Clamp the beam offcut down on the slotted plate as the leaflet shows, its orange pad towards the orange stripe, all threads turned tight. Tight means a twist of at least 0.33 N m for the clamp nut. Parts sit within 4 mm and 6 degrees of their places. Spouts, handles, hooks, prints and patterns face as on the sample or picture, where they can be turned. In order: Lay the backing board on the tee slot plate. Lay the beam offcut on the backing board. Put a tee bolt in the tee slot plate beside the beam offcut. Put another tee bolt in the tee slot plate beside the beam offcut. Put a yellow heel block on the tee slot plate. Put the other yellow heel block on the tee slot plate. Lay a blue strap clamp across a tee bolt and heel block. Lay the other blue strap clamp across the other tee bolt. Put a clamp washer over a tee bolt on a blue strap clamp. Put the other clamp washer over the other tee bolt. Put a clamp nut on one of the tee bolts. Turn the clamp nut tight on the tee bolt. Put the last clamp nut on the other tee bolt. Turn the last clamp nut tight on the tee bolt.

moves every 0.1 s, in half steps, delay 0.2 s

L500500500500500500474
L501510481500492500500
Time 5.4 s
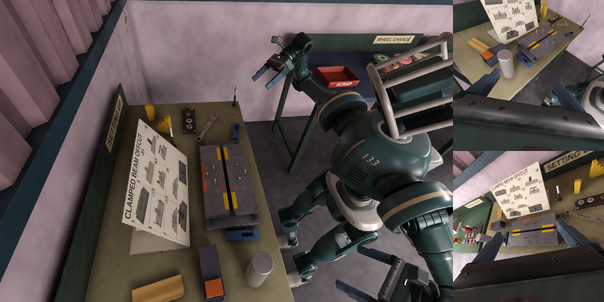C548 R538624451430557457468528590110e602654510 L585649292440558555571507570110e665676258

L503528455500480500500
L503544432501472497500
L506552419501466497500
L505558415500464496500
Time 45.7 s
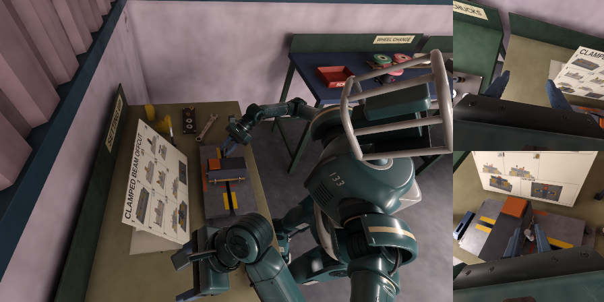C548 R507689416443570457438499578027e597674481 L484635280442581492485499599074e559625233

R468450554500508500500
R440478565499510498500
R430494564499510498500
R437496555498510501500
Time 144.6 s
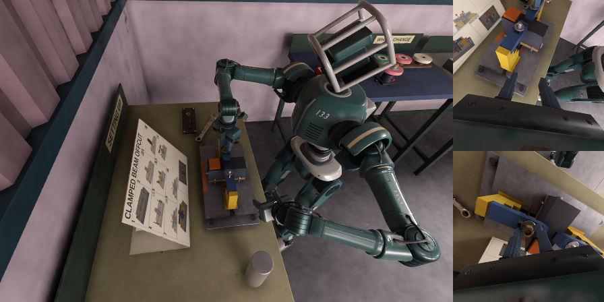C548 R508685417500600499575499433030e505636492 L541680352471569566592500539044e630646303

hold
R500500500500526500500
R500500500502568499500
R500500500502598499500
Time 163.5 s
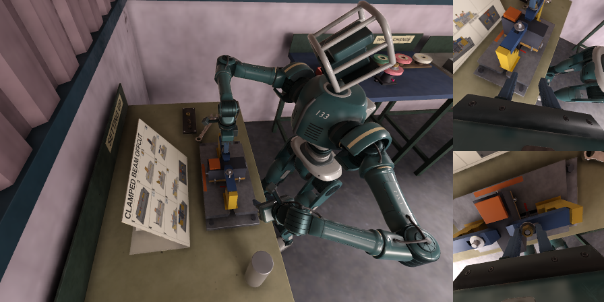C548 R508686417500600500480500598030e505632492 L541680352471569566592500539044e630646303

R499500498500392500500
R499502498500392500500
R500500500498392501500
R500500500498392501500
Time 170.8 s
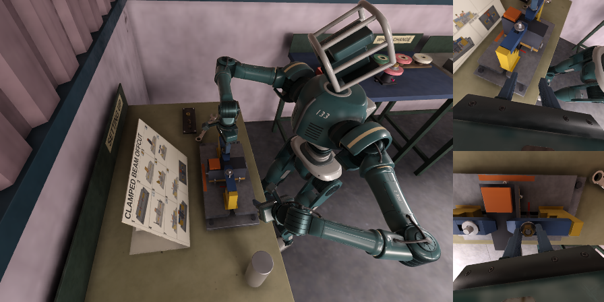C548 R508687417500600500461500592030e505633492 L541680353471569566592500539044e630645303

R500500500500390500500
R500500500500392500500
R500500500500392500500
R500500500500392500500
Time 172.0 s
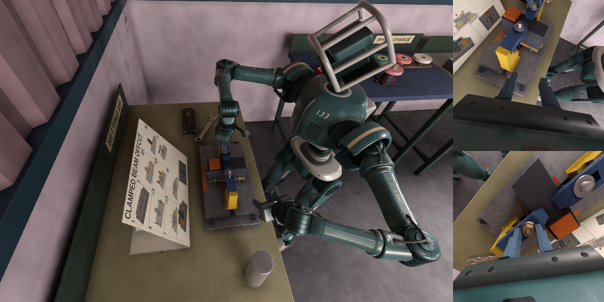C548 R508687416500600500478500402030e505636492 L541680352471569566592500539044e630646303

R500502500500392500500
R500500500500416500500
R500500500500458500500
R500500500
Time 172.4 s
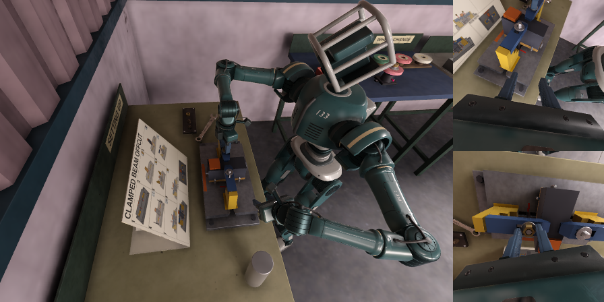C548 R508687417500600499555499417030e505636492 L541680352471569566592500539044e630646303

hold
hold
R500500500500500500471
hold
hold
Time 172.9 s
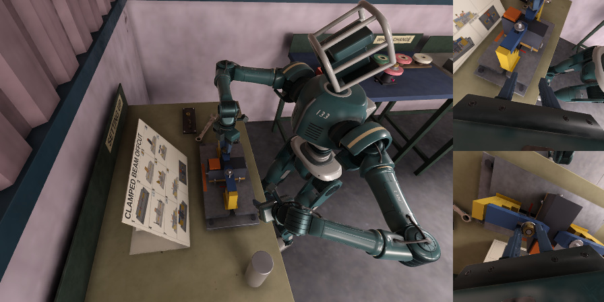C548 R508687416500600500570500428030e505637492 L541680352471569566592500539044e630646303

hold
R500500500500522500500
R500500500500558500500
R500500500500586500500
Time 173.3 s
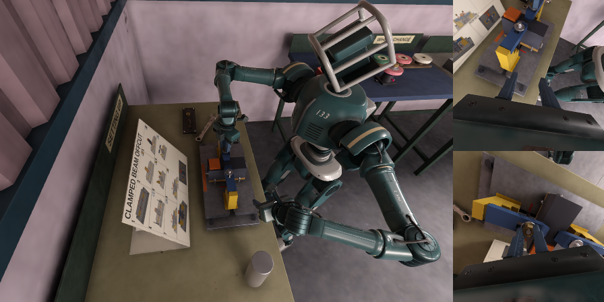C548 R508687416500600500570500428020e505637492 L541680352471569566592500539044e630646303

R500500500500594500500e501490497
R498500501500594500500
R498500501500594500500
R500500500502596499500
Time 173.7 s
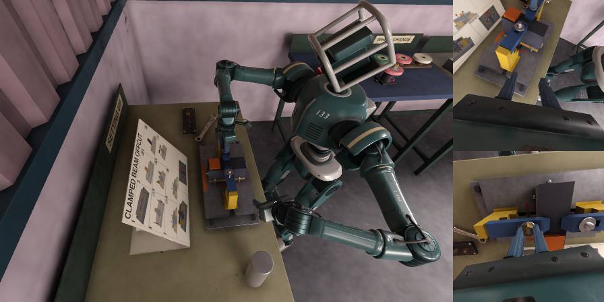C548 R508687416500600499523499403020e505636492 L541680352471569566592500539044e630646303

R500500500502596499500
R500500500500596500500
R500500500500594500500
R498502501502594499500
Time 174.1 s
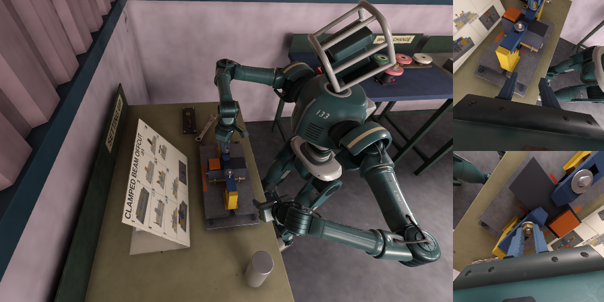C548 R508687416500600500454500411020e505635492 L541680352471569566592500539044e630646303

R498502501502596499500
R500502500500574500500
R500502500500536500500
R500502500500510500500
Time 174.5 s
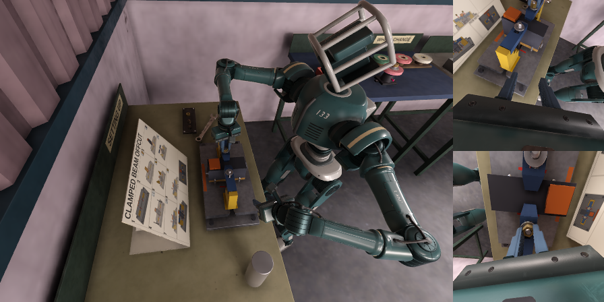C548 R508687417500600500408500462020e505635492 L541679352471569566592500539044e630646303

hold
hold
R499502503500514500500e501492502
R500502504500532500500
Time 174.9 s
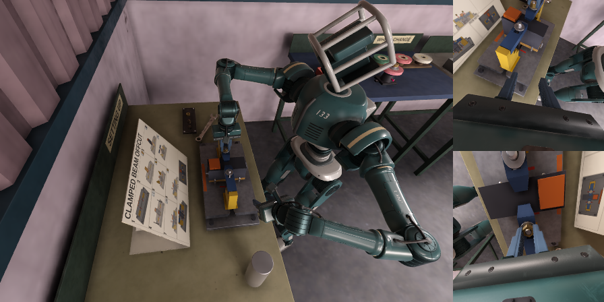C548 R508687417500600500402500478020e505635492 L541680352471569566592500539044e630646303

R502502504500544500500
R501502502502548499500
R501502502502550499500
R501502502502552499500
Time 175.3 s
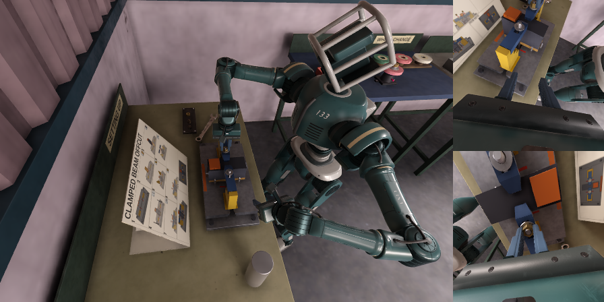C548 R508687417500600499400500498020e505634493 L541680352471569566592500539044e630646303

R501502502502552499500
R500502500502552499500
R500502500502552499500
R500502500502554499500
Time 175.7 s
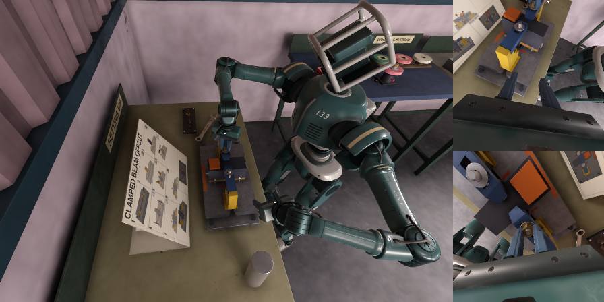C548 R508687417499600499406500535020e505633493 L541680352471569566592500539044e630646303

R501502502500554500500
R501502502500552500500
R500502500501552497500
R500502500501552497500
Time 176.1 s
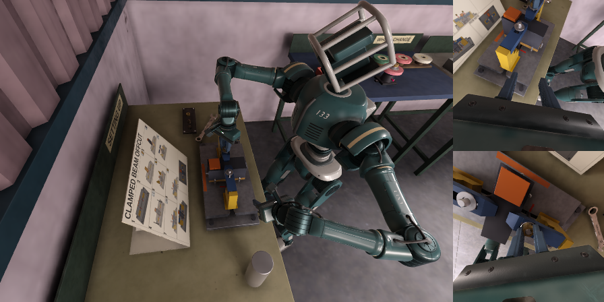C548 R508687417499600500427500569020e505633492 L541680352471569566592500539044e630646303

R500502500502552499500
R500502500500552500500
R500502500500552500500
R500502500500552500500
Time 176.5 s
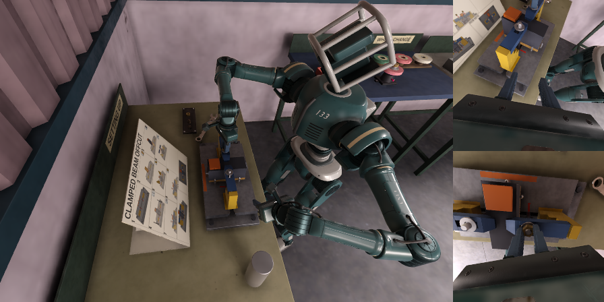C548 R508687417500600500459500591020e505633492 L541680352471569566592500539044e630646303

R500502500500552500500e501490502
R500502500499552498500
R500502500499552498500
R500502500500552500500
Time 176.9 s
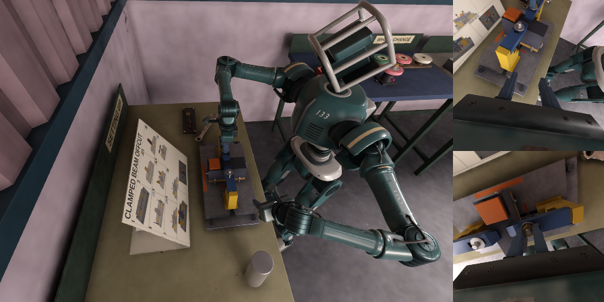C548 R508687417499600500496500600020e505631492 L541679352471569566592500539044e630646303

R500502500500554500500
R500502500499554498500
R500502500499552498500
R500502500499552498500
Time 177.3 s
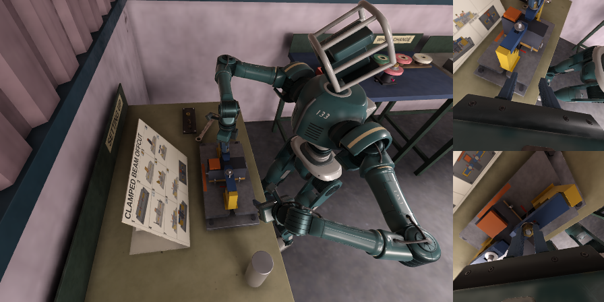C548 R508687417499600500535500594020e505631492 L541680352471569566592500539044e630646303

R500502500499552498500
R499502503499554498500
R499502503499554498500
R499502503499552498500
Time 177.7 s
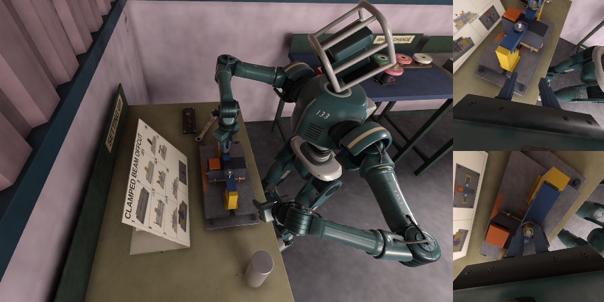C548 R508687417500600500564500577020e505630492 L541680352471569566592500539044e630646303

R499502503499552498500
R499502503500550500500
R499502503500532500500
R499502503500514500500
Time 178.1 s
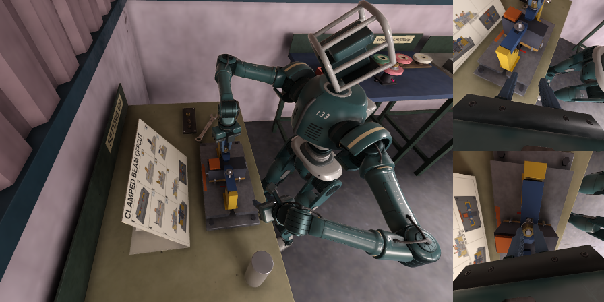C548 R508687417500600500590500543020e505630492 L541680352471569566592500539044e630646303

hold
hold
R500500500500500500500
hold
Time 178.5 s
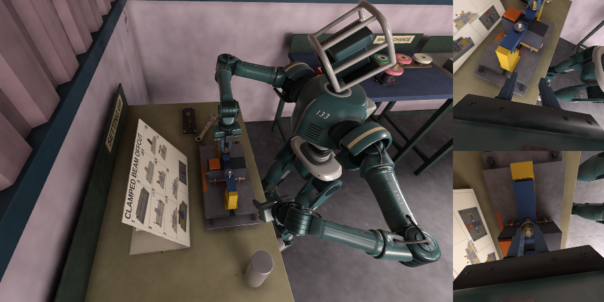C548 R508687417500600500596500529020e505629492 L541680352471569566592500539044e630646303

hold
hold
R500500500500500500510
hold
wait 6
